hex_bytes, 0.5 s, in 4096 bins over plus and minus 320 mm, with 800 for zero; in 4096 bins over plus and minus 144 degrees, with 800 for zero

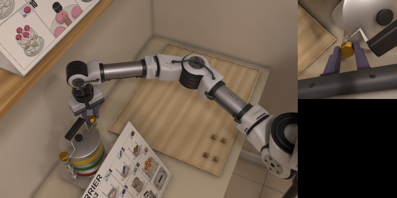R -253 906 659, 0 100 0, -83 0 -55, 28. Base. Camera 1954, -4 78 63, 100 5 0

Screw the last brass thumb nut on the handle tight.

8008008008047FEB42FFF800800800
